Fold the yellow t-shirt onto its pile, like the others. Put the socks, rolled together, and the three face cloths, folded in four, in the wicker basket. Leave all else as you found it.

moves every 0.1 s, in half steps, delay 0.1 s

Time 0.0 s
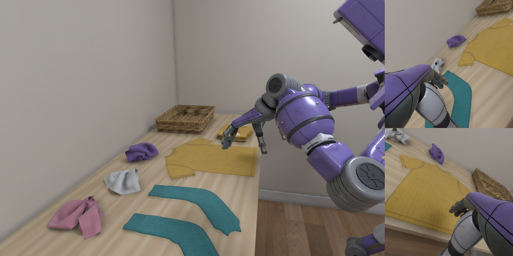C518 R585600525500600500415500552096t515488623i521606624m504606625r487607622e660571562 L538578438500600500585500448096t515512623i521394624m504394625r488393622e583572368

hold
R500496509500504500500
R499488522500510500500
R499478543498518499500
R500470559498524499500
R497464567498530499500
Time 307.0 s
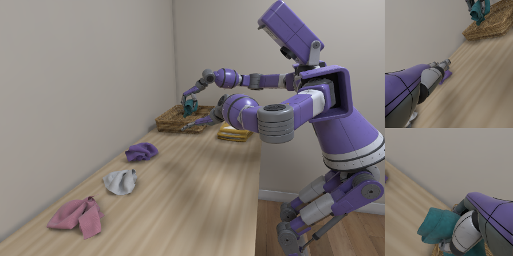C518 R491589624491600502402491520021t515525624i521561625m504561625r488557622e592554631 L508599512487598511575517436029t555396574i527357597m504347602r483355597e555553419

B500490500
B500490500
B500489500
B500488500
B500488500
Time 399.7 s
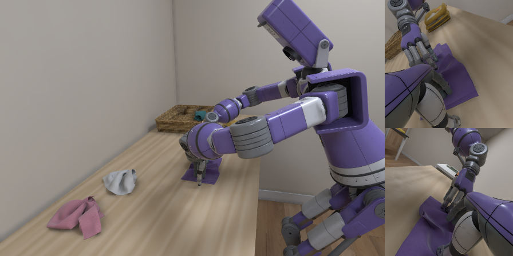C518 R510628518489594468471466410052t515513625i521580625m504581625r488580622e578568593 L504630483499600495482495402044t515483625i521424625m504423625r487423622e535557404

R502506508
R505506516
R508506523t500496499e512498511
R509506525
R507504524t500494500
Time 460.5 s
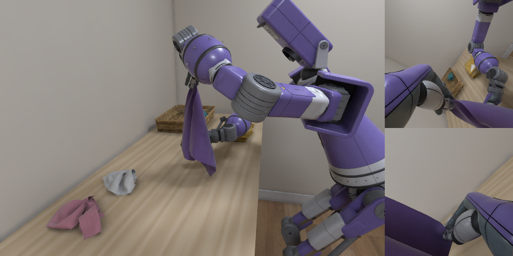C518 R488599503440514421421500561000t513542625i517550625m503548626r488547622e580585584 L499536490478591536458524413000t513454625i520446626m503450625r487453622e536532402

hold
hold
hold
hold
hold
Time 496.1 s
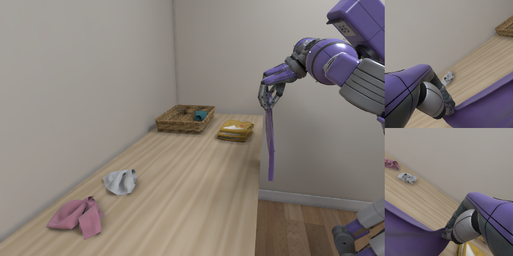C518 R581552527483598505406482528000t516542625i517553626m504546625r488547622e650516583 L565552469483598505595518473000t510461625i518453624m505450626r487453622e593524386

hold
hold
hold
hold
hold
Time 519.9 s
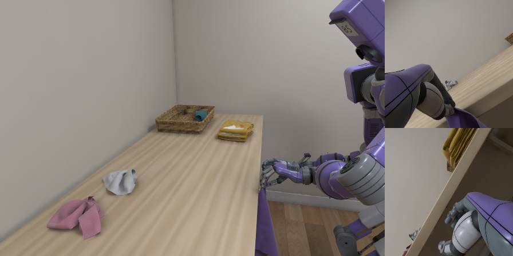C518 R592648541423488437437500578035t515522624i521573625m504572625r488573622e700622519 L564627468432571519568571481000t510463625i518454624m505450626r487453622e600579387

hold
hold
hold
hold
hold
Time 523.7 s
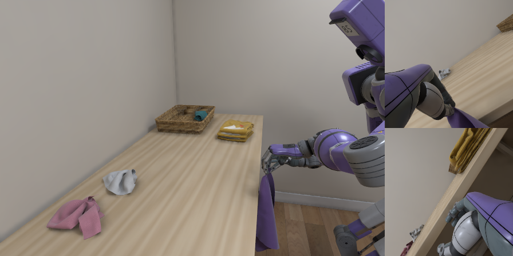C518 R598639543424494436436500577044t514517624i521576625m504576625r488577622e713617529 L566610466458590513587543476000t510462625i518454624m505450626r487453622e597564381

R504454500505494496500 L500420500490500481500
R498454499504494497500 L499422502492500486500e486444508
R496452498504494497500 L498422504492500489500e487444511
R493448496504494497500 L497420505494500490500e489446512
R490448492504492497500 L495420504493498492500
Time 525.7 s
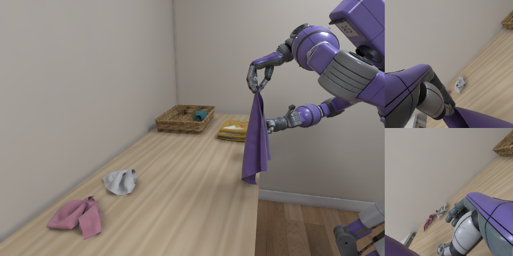C518 R572594523453516413412500548044t514517624i521576625m504576625r488578622e684585586 L553539476473595486592522469000t510462624i518454624m505450626r487453622e588520402

R459492475 L479488514493500508500
R477496488503496499500 L489494508497500505500
hold
hold
R501498498 L500500500
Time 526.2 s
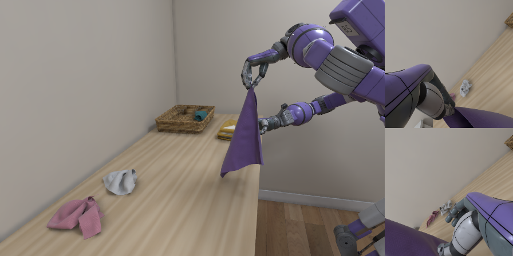C518 R565593519457518411410500543044t514517624i521576625m504576625r488577622e672581587 L549536479468593483591525467000t510462624i518454624m505450626r487453622e588517406

hold
hold
hold
hold
hold
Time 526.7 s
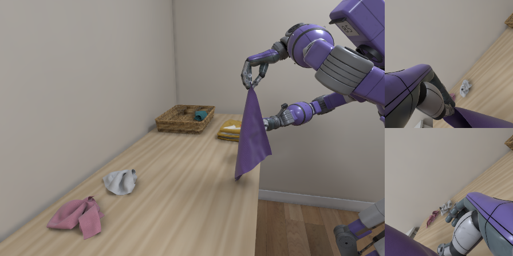C518 R565593519457518411410500543044t514517624i521576625m504576625r488577622e672581587 L549536479468593483591525467000t510462624i518454624m505450626r487453622e588517406

hold
hold
hold
hold
hold
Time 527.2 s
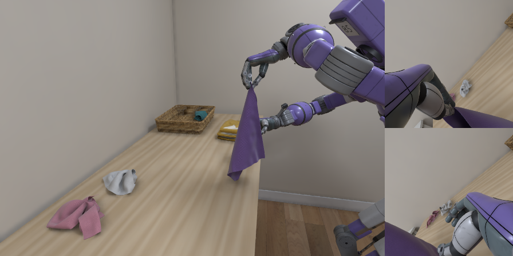C518 R565593519457518411410500543044t514517624i521576625m504576625r488577622e672581587 L549536479468593483591525467000t510462624i518454624m505450626r487453622e588517406

hold
hold
hold
hold
hold
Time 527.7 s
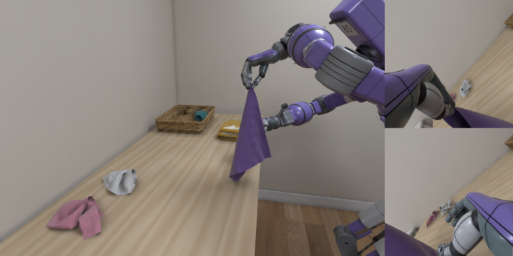C518 R565593519457518411410500543044t514517624i521576625m504576625r488577622e672581587 L549536479468593483591525467000t510462624i518454624m505450626r487453622e588517406

hold
hold
hold
hold
hold
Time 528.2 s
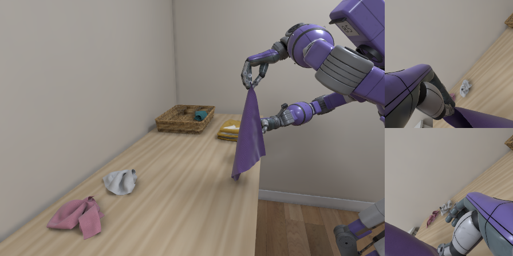C518 R565593519457518411410500543044t514517624i521576625m504576625r488577622e672581587 L549536479468593483591525467000t510462624i518454624m505450626r487453622e588517406

hold
hold
hold
hold
hold
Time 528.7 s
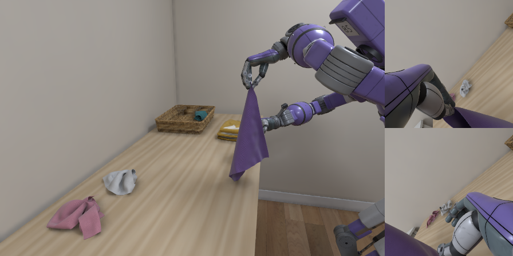C518 R565593519457518411410500543044t514517624i521576625m504576625r488577622e672581587 L549536479468593483591525467000t510462624i518454624m505450626r487453622e588517406

hold
hold
hold
hold
hold
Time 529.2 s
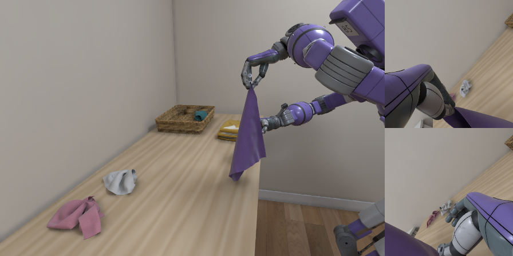C518 R565593519457518411410500543044t514517624i521576625m504576625r488577622e672581587 L549536479468593483591525467000t510462624i518454624m505450626r487453622e588517406

hold
hold
hold
hold
hold
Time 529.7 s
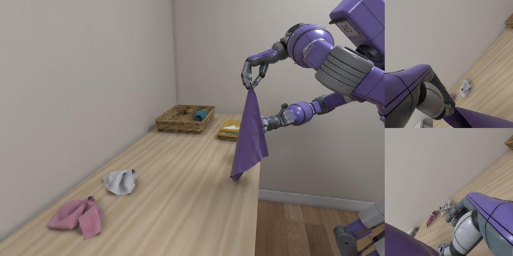C518 R565593519457518411410500543044t514517624i521576625m504576625r488577622e672581587 L549536479468593483591525467000t510462624i518454624m505450626r487453622e588517406

hold
hold
hold
hold
hold
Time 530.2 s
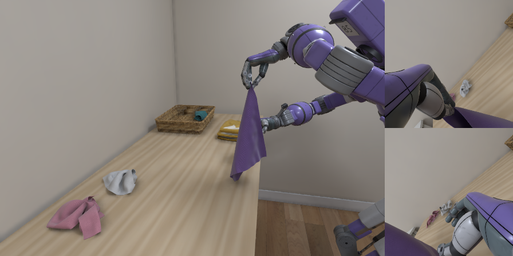C518 R565593519457518411410500543044t514517624i521576625m504576625r488577622e672581587 L549536479468593483591525467000t510462624i518454624m505450626r487453622e588517406

hold
hold
hold
hold
hold
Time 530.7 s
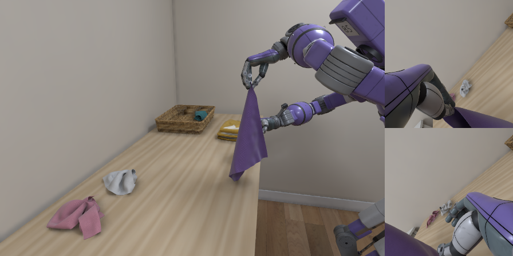C518 R565593519457518411410500543044t514517624i521576625m504576625r488577622e672581587 L549536479468593483591525467000t510462624i518454624m505450626r487453622e588517406

R499502497 L496498500500494500500
R500502496498498499500 L494498499502484501500
R501502494498496499500 L492500498504474502500
R499502493500496500500 L491500495505468503500e502482526
R500504491500496500500 L491500495504466502500e508468527
R501502489500494500500 L491500495504464502500e510464531
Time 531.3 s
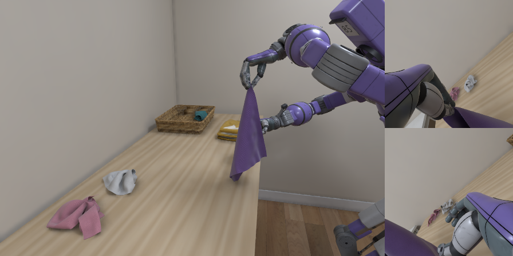C518 R565593518459517410409500542044t514517624i521576625m504576625r488577622e671581587 L547536478470593480595527483000t510462624i518454624m505450626r487453622e588515410

R500502491 L490500497505462503500e511466534
R500502491500496500500 L490500497505464503500e507478533
R499502490500496500500 L491498495504464502500e506480535
R499502490500494500500 L491498495504464502500e509476534
R500504491500494500500 L490500497505464503500e512474536
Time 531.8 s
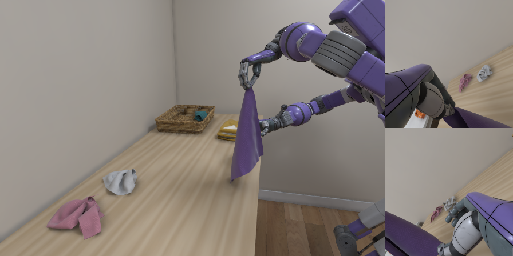C518 R565594515463517409407500538044t514517624i521576625m504576625r488577622e669580587 L545536477476594475595528516000t510462624i518454624m505450626r487453622e590508419

R500502491500496500500 L490500497505466503500e512476536
R500502491500496500500 L490500497505464503500e513478539
R500502491500496500500 L491498495504464502500e515478540
R500504491500496500500 L491500495504464500500e513484539
R501502489500494500500 L489498494505464503500e510490540
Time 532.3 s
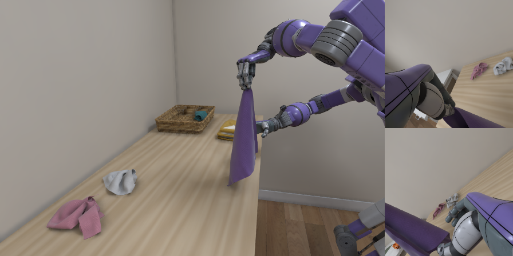C518 R565595513467517407406500534044t514517624i521576625m504576625r488577622e667580587 L543536476483595472584528546000t510462624i518454624m505450626r487453622e593502428

R501502489 L489500496505464503500e509494542
R499502490500496500500 L489502496504464502500e513492543
R500502488500494500500 L490500497504464502500e519488545
R500502491 L491498495504466502500e516492545
R501502494500496500500 L491498495504472502500e513496539
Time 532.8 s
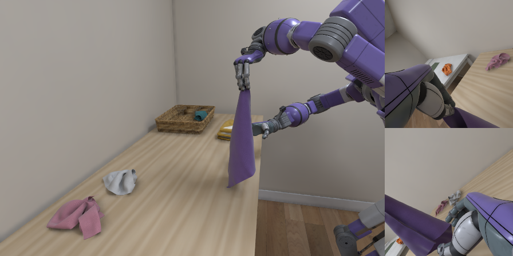C518 R565595510471517406404500529044t514517624i521576625m504576625r488577622e665579586 L540536475491596472564527572000t510462624i518454624m505450626r487453622e596499440

R501502494 L493498496504480502500e508500527
Le506500515
hold
hold
hold
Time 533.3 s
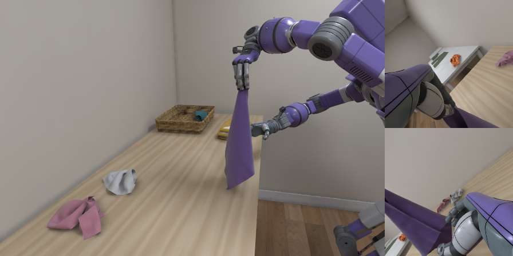C518 R566596508473517405404500528044t514517624i521576625m504576625r488577622e664579586 L539536474494596473552526582000t510462624i518454624m505450626r487453622e598499446

hold
L500500500500498500500
hold
hold
hold
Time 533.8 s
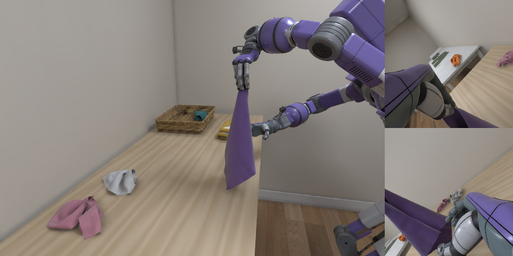C518 R566596508473517405404500528044t514517624i521576625m504576625r488577622e664579586 L539536474494596473551526582000t510462624i518454624m505450626r487453622e598499446

hold
hold
hold
hold
hold
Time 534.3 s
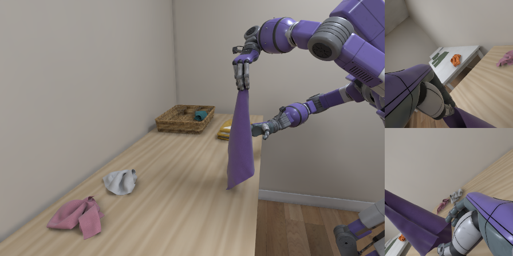C518 R566596509473517405404500528044t514517624i521576625m504576625r488577622e664579586 L539536474494596473551526582000t510462624i518454624m505450626r487453622e598499446

hold
hold
hold
hold
hold
